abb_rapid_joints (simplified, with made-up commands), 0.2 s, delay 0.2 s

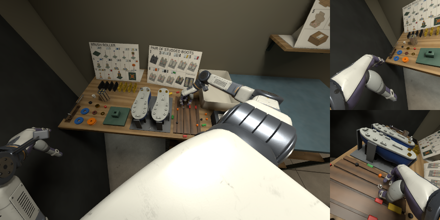R joints -6 65 -4 78 108 -70 -62, 398 -477 53, -21 20 -96, 70 71 -1, 14, tips 15 26 124, 15 68 125, 7 44 74, -10 40 66, -21 39 60. L joints 19 18 -10 135 12 -102 28, 497 197 253, 18 -9 -98, -98 -8 -18, 96, tips 15 12 123, 21 -106 124, 4 -106 125, -13 -107 122, -28 -104 102. Torso joints 819. Base. Head -40 54. Camera 106 -46 672, 45 -37 -81, -64 -77 0
T_ROB_R: MoveAbsJ [-6.2,64.8,-3.7,78.5,107.9,-69.7,-61.5], v10, fine, tool0;
T_ROB_R: g_MoveTo 14.4;
T_ROB_R: Set_thumb [15.4,26.2,124.3];
T_ROB_R: Set_index [14.9,67.5,125.3];
T_ROB_R: Set_middle [6.6,43.8,74.2];
T_ROB_R: Set_ring [-9.7,40.4,65.7];
T_ROB_R: Set_little [-21.4,38.9,59.7];
T_ROB_L: MoveAbsJ [18.6,18.1,-10.0,134.8,12.2,-101.9,27.5], v10, fine, tool0;
T_ROB_L: g_MoveTo 96.0;
T_ROB_L: Set_thumb [15.1,12.0,123.1];
T_ROB_L: Set_index [21.1,-105.7,124.2];
T_ROB_L: Set_middle [4.0,-106.2,125.3];
T_ROB_L: Set_ring [-12.5,-106.9,121.5];
T_ROB_L: Set_little [-28.1,-104.4,102.2];
Set_torso [818.6];
Set_base [0.0,0.0,0.0];
Set_head [-39.5,54.3];

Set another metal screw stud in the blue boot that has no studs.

T_ROB_R: MoveAbsJ [-27.1,67.2,10.6,93.6,101.8,-51.9,-62.0], v500, fine, tool0;
T_ROB_R: g_MoveTo 14.1;
T_ROB_R: Set_thumb [15.5,26.1,124.4];
T_ROB_R: Set_index [14.7,66.6,125.2];
T_ROB_R: Set_middle [6.5,43.9,74.5];
T_ROB_R: Set_ring [-9.8,40.6,65.7];
T_ROB_R: Set_little [-20.8,38.9,59.0];
T_ROB_L: MoveAbsJ [18.7,18.1,-10.1,134.7,12.1,-102.0,27.5], v10, fine, tool0;
